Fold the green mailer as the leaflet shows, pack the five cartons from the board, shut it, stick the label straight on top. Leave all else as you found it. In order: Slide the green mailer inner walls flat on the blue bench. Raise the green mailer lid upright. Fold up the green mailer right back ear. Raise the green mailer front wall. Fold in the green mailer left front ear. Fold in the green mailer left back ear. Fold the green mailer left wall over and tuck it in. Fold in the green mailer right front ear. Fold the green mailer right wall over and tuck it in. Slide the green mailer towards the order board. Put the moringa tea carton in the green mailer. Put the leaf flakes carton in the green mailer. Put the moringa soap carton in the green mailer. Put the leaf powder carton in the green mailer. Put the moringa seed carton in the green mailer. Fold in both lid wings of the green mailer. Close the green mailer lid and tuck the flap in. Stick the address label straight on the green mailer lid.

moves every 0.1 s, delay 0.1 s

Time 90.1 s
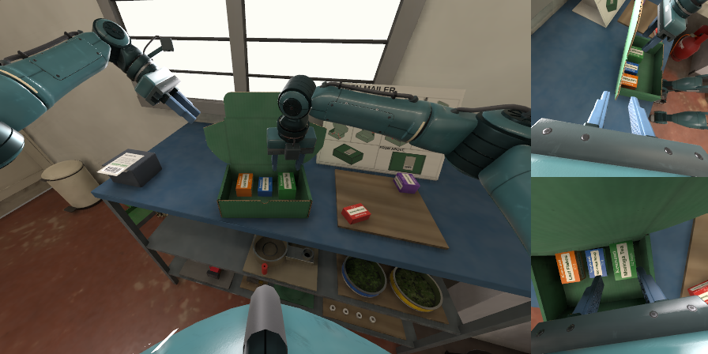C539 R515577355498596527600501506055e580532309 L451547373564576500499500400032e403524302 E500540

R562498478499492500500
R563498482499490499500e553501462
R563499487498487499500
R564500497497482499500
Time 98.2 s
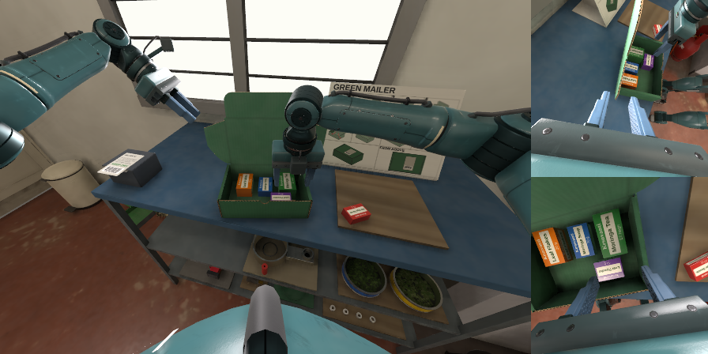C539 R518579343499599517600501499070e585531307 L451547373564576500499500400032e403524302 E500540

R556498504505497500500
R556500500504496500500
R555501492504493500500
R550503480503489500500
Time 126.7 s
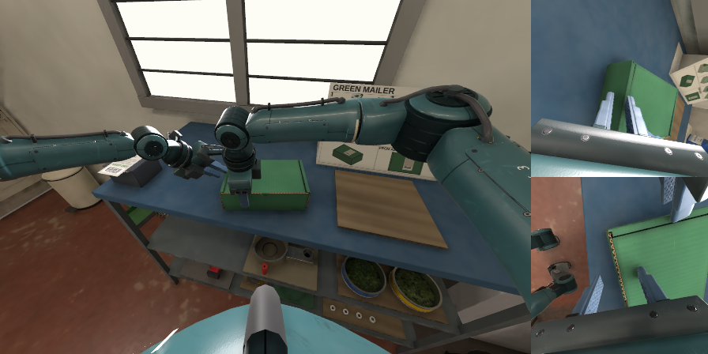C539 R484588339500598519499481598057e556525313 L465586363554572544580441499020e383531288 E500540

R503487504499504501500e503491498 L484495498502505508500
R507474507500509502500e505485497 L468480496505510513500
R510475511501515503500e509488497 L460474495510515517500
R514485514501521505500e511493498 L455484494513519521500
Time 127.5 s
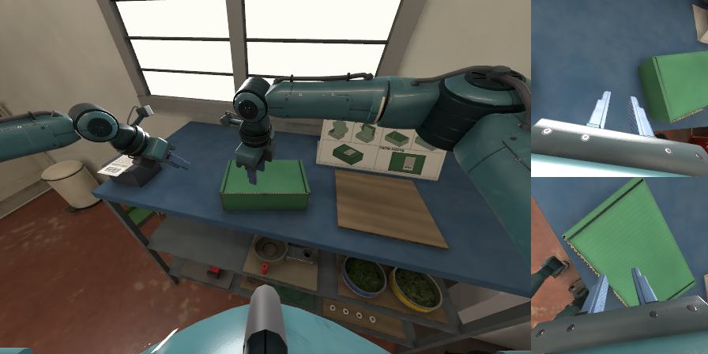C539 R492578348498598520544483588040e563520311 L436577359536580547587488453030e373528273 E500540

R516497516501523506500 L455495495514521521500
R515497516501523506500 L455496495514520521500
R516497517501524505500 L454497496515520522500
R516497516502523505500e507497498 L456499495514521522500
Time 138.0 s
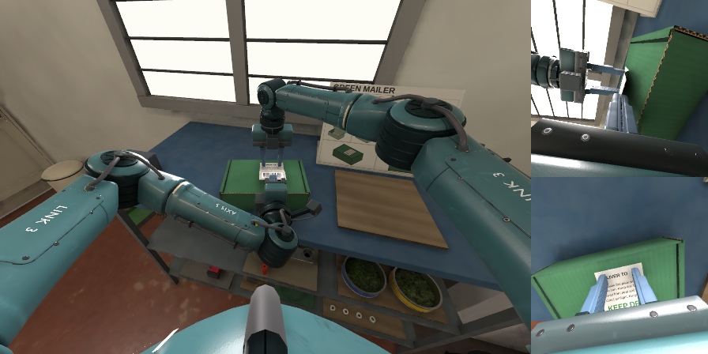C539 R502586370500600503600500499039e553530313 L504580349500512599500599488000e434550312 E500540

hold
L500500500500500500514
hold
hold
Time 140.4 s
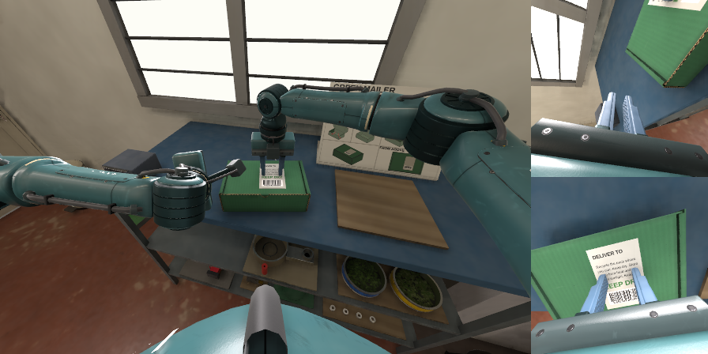C539 R502586359499600504600501499040e563527312 L457567340479546586512589455014e394539298 E500540

R500504489 L500499501
R499511493
R500507497
R500502494 L500501500
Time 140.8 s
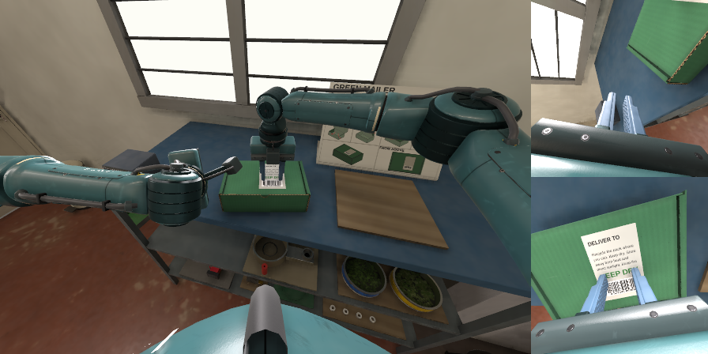C539 R502586354500600505600501499039e565526312 L456567340477547586512588455014e394539298 E500540

R500495487
R500495485499500500500
R499505488
R499512493
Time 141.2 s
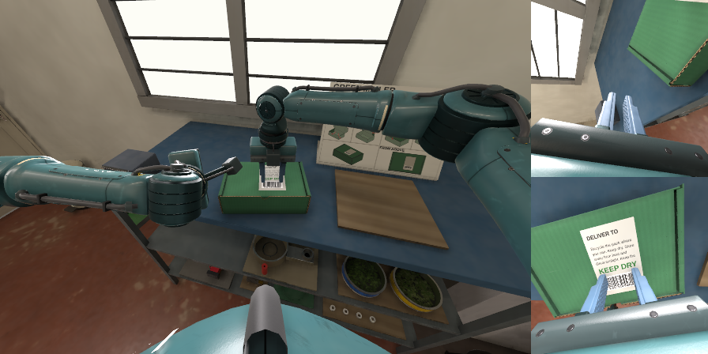C539 R502585350499600504600501499040e568525311 L456567340477547585512588455014e394539298 E500540

R500507497
hold
hold
hold
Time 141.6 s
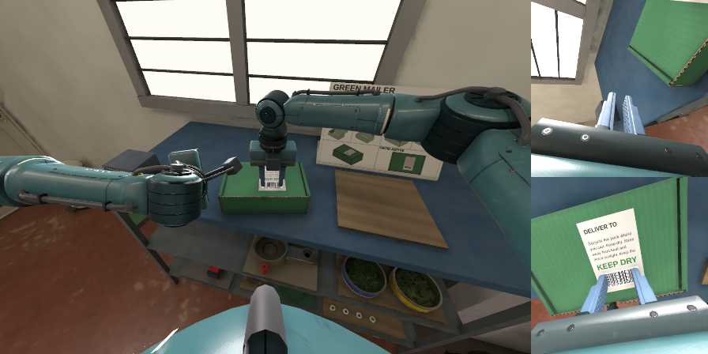C539 R502586348499600505600501499040e568526311 L456567340477547586512588455014e394539298 E500540

R504485498500500499520 L500500501500500500540
R511465497502500499500e510480494 L500500501500500500540
R524459497507500500500e527475488 L500499500500500500540
R538469495510500500500e541480483 L500499499500500500535
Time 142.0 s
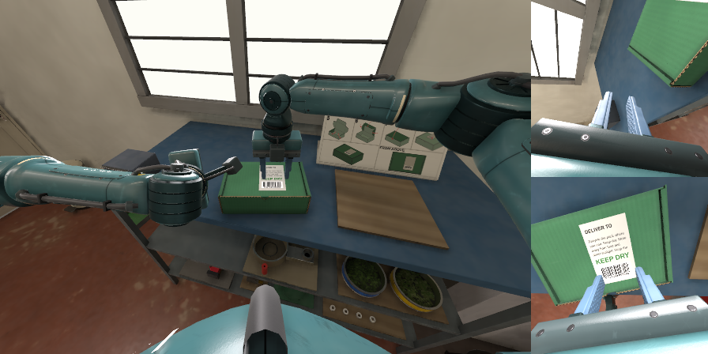C539 R505577347500600507600500499056e571522310 L456567340477547586512588455029e394539298 E500540

R545475495512500500500e548485478
R546477495512500500500e547489475
R546478494512500500500
R543479494511500500500
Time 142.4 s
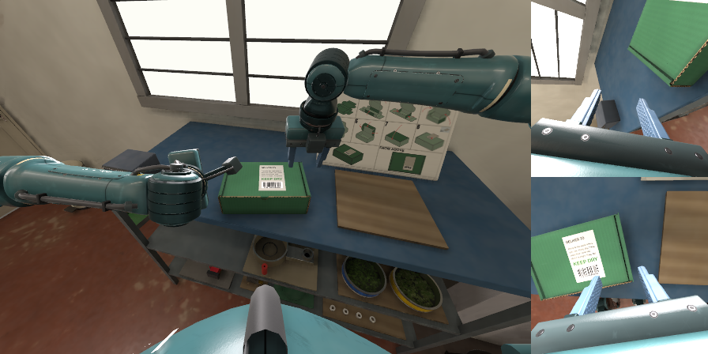C539 R525566345500597526600501499060e590515300 L456567340477547586512588455060e394539298 E500540

R527487496507500500500
L500501500
hold
hold
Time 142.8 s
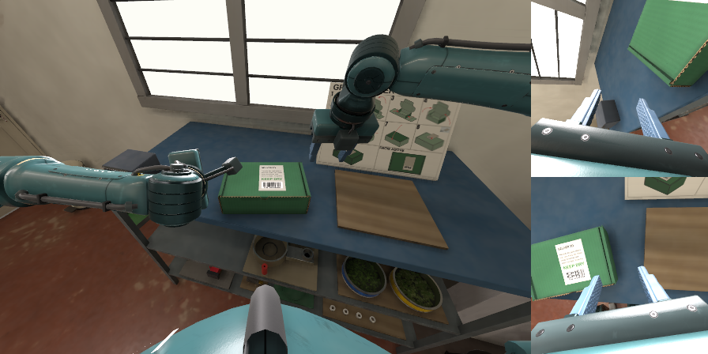C539 R534561344499594535600501499060e602514292 L456567340477547585512588455060e394539298 E500540

hold
hold
R500501501
hold
hold
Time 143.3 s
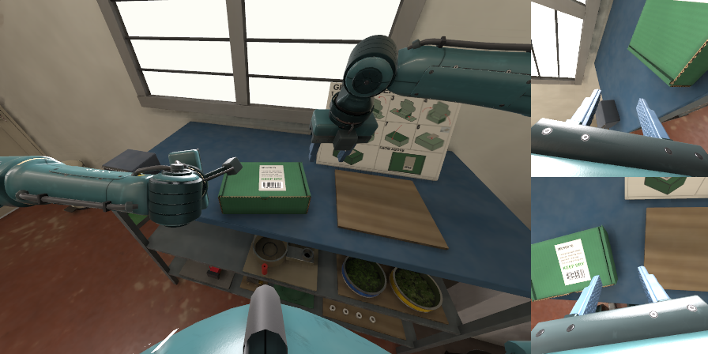C539 R534561344500594534600501499060e602514292 L456567340477547585512588455060e394539298 E500540

hold
hold
hold
hold
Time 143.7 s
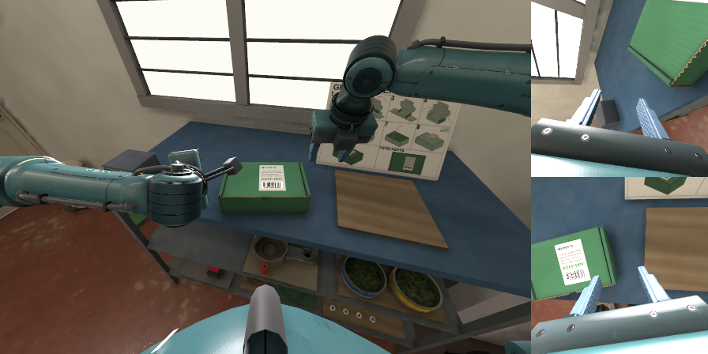C539 R534561344500594534600501499060e602514292 L456567340477547585512588455060e394539298 E500540

hold
hold
hold
hold
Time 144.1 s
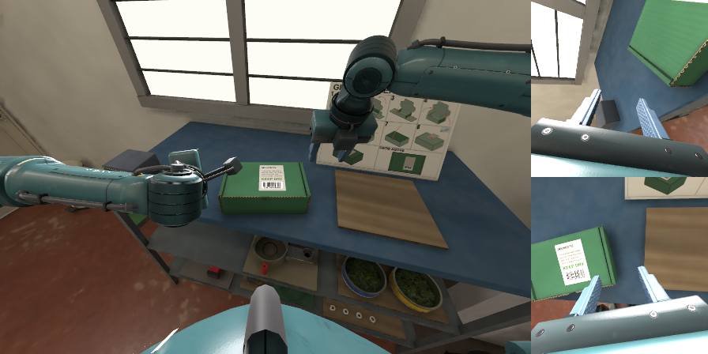C539 R534561344500594534600501499060e602514292 L456567340477547585512588455060e394539298 E500540

done
